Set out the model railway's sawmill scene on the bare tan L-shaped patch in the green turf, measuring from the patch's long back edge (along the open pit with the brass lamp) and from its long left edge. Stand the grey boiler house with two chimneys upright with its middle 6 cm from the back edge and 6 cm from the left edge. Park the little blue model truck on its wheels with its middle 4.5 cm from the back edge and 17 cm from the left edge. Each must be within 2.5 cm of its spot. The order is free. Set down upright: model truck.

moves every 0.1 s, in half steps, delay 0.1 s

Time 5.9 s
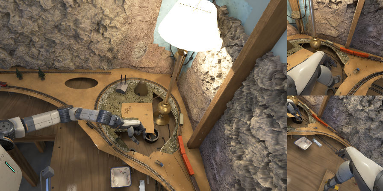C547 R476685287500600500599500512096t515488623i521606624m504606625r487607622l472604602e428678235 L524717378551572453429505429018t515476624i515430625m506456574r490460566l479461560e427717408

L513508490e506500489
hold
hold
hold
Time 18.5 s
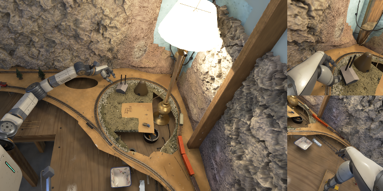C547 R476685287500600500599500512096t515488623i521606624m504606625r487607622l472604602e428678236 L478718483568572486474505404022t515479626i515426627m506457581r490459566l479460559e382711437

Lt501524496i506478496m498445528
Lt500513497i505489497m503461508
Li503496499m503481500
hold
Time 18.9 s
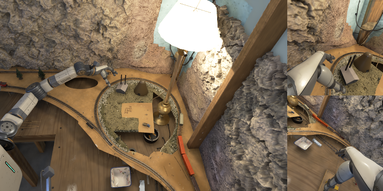C547 R476685287500600500599500512096t515488623i521606624m504606625r487607622l472604602e428678236 L478718483568572486474505404096t515510624i522397625m504401626r490459566l479460559e382711437

hold
L507508498t500494501i500507501m501508500
L515516494500502500500t500491501i500511501m500512500
L530530488500504500500i500506501m500510500
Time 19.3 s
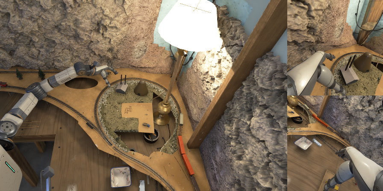C547 R476685287500600500599500512096t515488623i521606624m504606625r487607622l472604602e428678236 L478718482568572486474505404096t515511623i524396625m506395625r490459566l479460559e382712437

L540542486500504500500t500494500i500504500
L544546487t500494501
L539540490t500498500
L529528493
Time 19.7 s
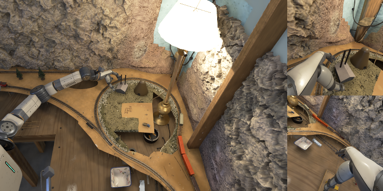C547 R476685287500600500599500512096t515488623i521606624m504606625r487607622l472604602e428678236 L486727480568572484472505404082t515501624i523405626m506405625r490459566l479460559e387715436

L517518495500500500500
L508508496t500501500
hold
L500500500
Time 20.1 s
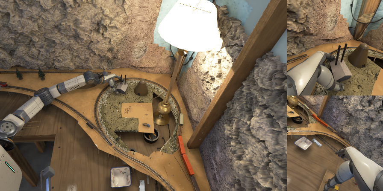C547 R476685287500600500599500512096t515488623i521606624m504606625r487607622l472604602e428678236 L490731478568572484472505404081t515501624i523405626m506405625r490459566l479460559e391717435

hold
Lt500494500i500505500m500506500
Lt500488500i500511500m500512500
Lt500488500i500511500m500512500
Lt500488500i500511500m500512500
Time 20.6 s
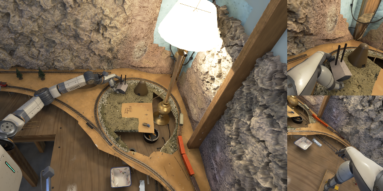C547 R476685287500600500599500512096t515488623i521606624m504606625r487607622l472604602e428678236 L491731478568572484472505404066t515494624i523413626m506413625r490459566l479460559e391717435

Lt500498500i500499500m500501500
Lt500493500i500501500m500501500r500500499l500500499
Lt501487499i500503500m500503499r500500497l500500497
Lt501486499i500506500m500506499
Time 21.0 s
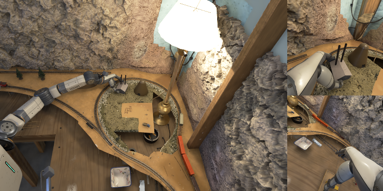C547 R476685287500600500599500512096t515488623i521606624m504606625r487607622l472604602e428678236 L490731478568572484472505404060t515490624i523415626m506416626r490459565l479460559e391717435

Lt501486499i500509500m500509499r500500497
Lr500500497l501499498
Lt501486499l501499498
Li499508499r500500497l501499498
Lr500499497l500500498
L500498500
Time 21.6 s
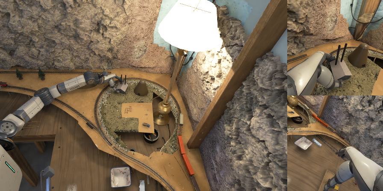C547 R476685287500600500599500512096t515488623i521606624m504606625r487607622l472604602e428678236 L490731479568572484472505404058t515490624i524416626m506417626r490459560l479459554e391717435

L500488500r500499497l500500498
L504478495
L514470476e511490499
L529472451500498500500r500499499l500499499e521492496
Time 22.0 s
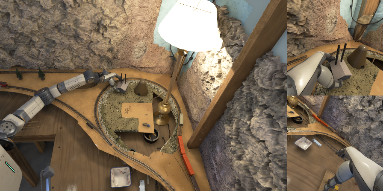C547 R476685287500600500599500512096t515488623i521606624m504606625r487607622l472604602e428678236 L491728478568572484472505404058t515490625i524416625m506417626r490459557l479459552e392717435

L545482428500496500500e526500490
L556496412500494500500
L564502411500494500500
L569502417500494500500
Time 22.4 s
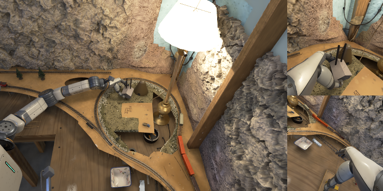C547 R476685287500600500599500512096t515488623i521606624m504606625r487607622l472604602e428678236 L501725462568572487475505403058t515490625i524416625m506417626r490458556l478458551e398717433

L577500423498494499500
L581504429498494499500
L575510439500494500500
L562516452
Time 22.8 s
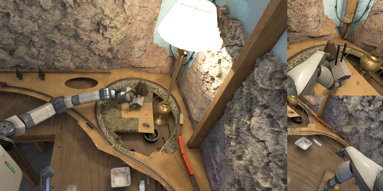C547 R476685287500600500599500512096t515488623i521606624m504606625r487607622l472604602e428678236 L518726446569572489480505402058t515490625i524416625m506417626r490458556l478458551e413718423

L535520472
L513522490
L503516500
hold
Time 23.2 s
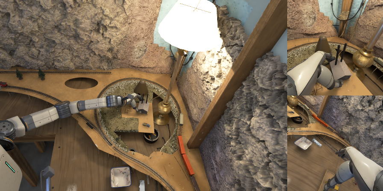C547 R476685287500600500599500512096t515488623i521606624m504606625r487607622l472604602e428678236 L525730441569572490481505402058t515490625i524416625m506417626r490458556l478458551e421718416

L498500499500498500500
L498500499
L500500500
hold
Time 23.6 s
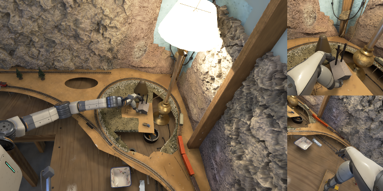C547 R476685287500600500599500512096t515488623i521606624m504606625r487607622l472604602e428678236 L525730440569572491482505402058t515490625i524416625m506417626r490458556l478458551e421718416

L500504500
L500508500501500498500
L500510500
L500510500
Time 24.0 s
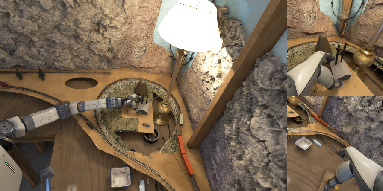C547 R476685287500600500599500512096t515488623i521606624m504606625r487607622l472604602e428678236 L525731440569572491482505402058t515490625i524416625m506417626r490458556l478458551e421719416

L500512500
L500500500
hold
Lt499485499r499499499
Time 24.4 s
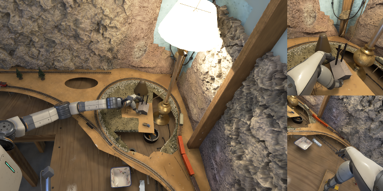C547 R476685287500600500599500512096t515488623i521606624m504606625r487607622l472604602e428678236 L525732441569572491482506402058t516490625i524416625m506417626r490458556l478458551e421719416

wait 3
Lt500487499i500506500m500506499
Lt500495500i500503500m500503500
Lt500501500i500499500m500499500
Lt500503500i500497500m500497500
Lt500504500i500495500m500495500
Lt500509500i500491500m500491500r500501504l501502502
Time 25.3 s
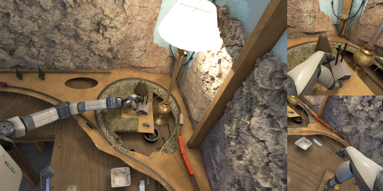C547 R476685287500600500599500512096t515488623i521606624m504606625r487607622l472604602e428678236 L525732440569572491482505402063t516492625i524414625m506415626r489457556l478458551e421719416

Lt500507500i500494500l501503503
Lr500502507l501502505
Lt499501500m500499500r500500504
Lr500499503l500500503
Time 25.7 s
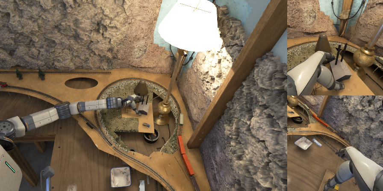C547 R476685287500600500599500512096t515488623i521606624m504606625r487607622l472604602e428678236 L525732440569572491482505402077t516499625i524407625m506407626r490459561l479461555e421719416

Lr500500502
Lr500500502l500500502
hold
Lt500504500i500495500m500495500r500501501l501500502
L492492501t500513499i500487499m500487500r500501501
L483482502
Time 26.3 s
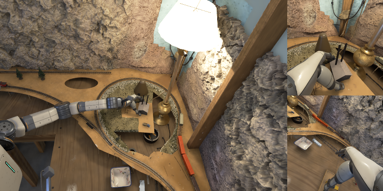C547 R476685287500600500599500512096t515488623i521606624m504606625r487607622l472604602e428678236 L525732440569572491482505402079t515500625i524406626m506406626r490458565l478461558e421719416

L467466506r500501501
L450450508
L435438517t500501500
L427434526
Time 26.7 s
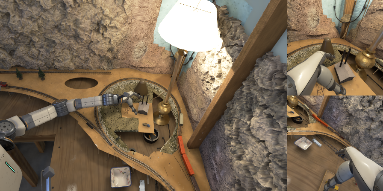C547 R476685287500600500599500512096t515488623i521606624m504606625r487607622l472604602e428678236 L518725442569572492482506402096t515512623i524394624m506394626r490460566l479461559e416719421

L423436538
L422442545
L427448546
L435456543
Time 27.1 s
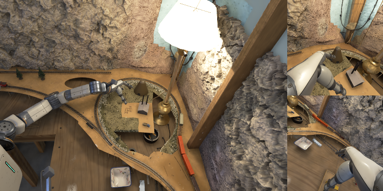C547 R476685287500600500599500512096t515488623i521606624m504606625r487607622l472604602e428678236 L501711449569572492482506402096t515512623i524394624m506394626r490460566l479461559e405715429

L451466532e461480520
L467476522
L483486512
hold
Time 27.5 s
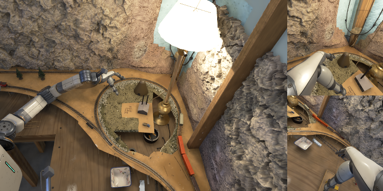C547 R476685287500600500599500512096t515488623i521606624m504606625r487607622l472604602e428678236 L490703456569572491482506402096t515512623i524394624m506394626r490460566l479461559e397712434

hold
hold
hold
hold
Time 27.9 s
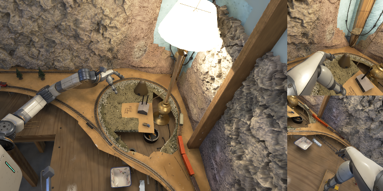C547 R476685287500600500599500512096t515488623i521606624m504606625r487607622l472604602e428678236 L489703457569572491482506402096t515512623i524394624m506394626r490460566l479461559e396711434

hold
hold
hold
hold
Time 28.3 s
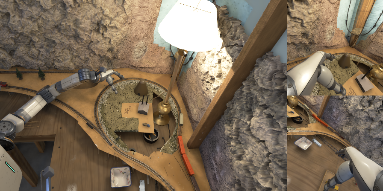C547 R476685287500600500599500512096t515488623i521606624m504606625r487607622l472604602e428678236 L489703457569572491482506402096t515512623i524394624m506394626r490460566l479461559e396711434

done
